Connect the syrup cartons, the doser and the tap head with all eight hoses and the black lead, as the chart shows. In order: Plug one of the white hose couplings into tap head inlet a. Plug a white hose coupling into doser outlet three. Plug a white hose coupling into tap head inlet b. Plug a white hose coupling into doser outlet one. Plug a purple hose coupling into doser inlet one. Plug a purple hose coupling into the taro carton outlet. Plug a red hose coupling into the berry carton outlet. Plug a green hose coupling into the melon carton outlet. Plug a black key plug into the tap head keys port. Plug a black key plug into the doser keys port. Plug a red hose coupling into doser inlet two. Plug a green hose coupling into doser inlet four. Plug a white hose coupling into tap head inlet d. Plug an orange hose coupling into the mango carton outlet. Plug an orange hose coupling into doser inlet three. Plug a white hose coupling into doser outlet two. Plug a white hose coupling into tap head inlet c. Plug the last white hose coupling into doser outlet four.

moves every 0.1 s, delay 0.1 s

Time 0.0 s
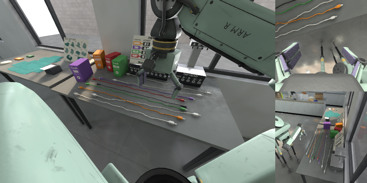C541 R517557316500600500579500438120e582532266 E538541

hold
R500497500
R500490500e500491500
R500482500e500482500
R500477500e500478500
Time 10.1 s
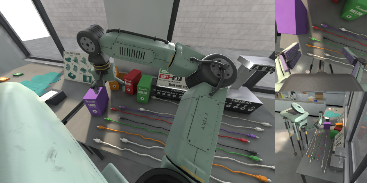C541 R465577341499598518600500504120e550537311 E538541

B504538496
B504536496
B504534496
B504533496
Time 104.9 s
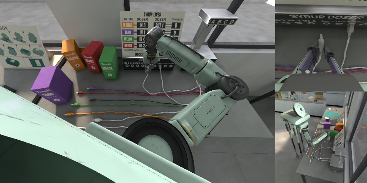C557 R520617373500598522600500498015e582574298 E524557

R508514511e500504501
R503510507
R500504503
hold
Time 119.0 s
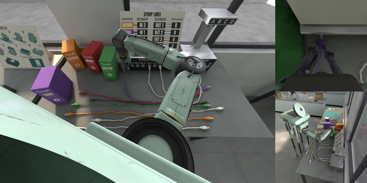C557 R478622383501598522600500498015e556573324 E524557

R500500506
R500500506
R500500506501500500500
R500500507
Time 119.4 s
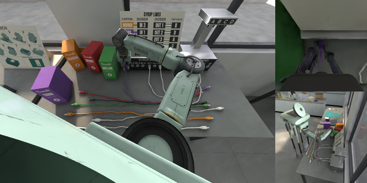C557 R478622385501598521600500498015e555573325 E524557

R501500508502500500500
R501500509
R501500510
R501500508e498496501
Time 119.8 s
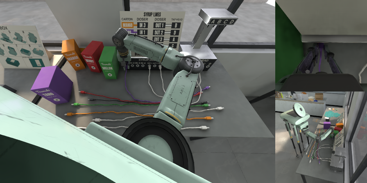C557 R478622386501598521600500498015e554573325 E524557

R501500508
hold
hold
R501500506
R500500503501501500500
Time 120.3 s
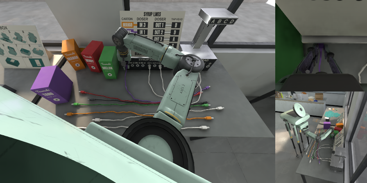C557 R478622386501598521600499498015e554571325 E524557

R500500501
R500500499
R500500498
hold
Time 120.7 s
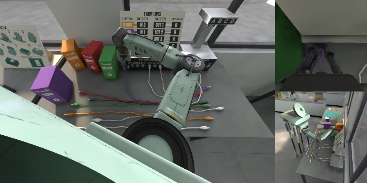C557 R478622386501598522600499498015e554572325 E524557

hold
R500500500500500500500
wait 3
R500500499500500500510
hold
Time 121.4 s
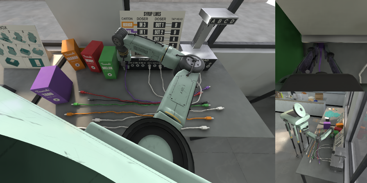C557 R478622386501598522600500498015e554572325 E524557

hold
hold
hold
hold
R500494497
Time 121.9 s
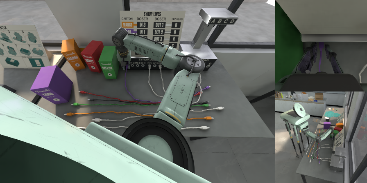C557 R478622386501598522600500498025e554572325 E524557

R499488492
R499483483
R500483476
R502488475500501500500
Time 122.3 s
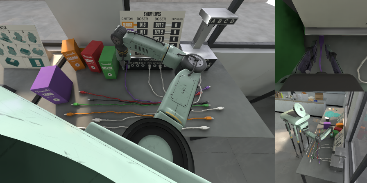C557 R478617382501598522600500498025e555570324 E524557

R507494477499503500500e510493492
R520497479499505500500
R534499480499507500500
R549500481500510500500
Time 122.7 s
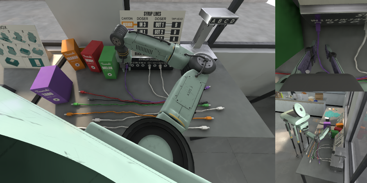C557 R482613371502598522600500493025e562567319 E524557

R559500482500512500500e540502460
R563500484499514500500e539502456
R564501486499515500500e534504455
R564502488499515500500e530504454
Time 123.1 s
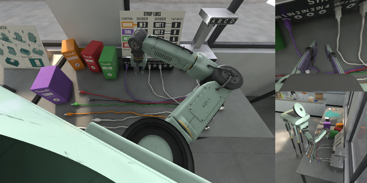C557 R506614363505597522597500476025e578569302 E524557

R566502488499515500500e527504452
R564501489500514499500e520504457
R565501490500515499500e518504456
R563502491500514500500e513503460
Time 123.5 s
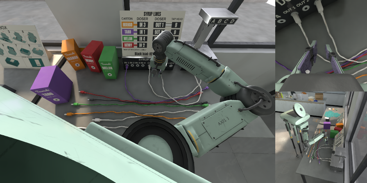C557 R535614358510598520589500455025e590572281 E524557

R565502491500514499500
R566502490499515499500
R564501490500515500500e505502471
R564503490500515499500e504501473
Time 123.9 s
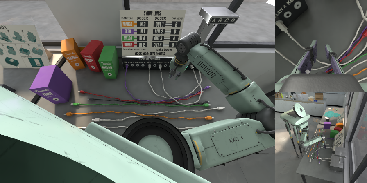C557 R564614353514598517577500436025e595573264 E524557

R564504490500514499500e503502475
R565505490500514500500e502503480
R564505490500515499500e501502484
R557506490500514499500e501502489
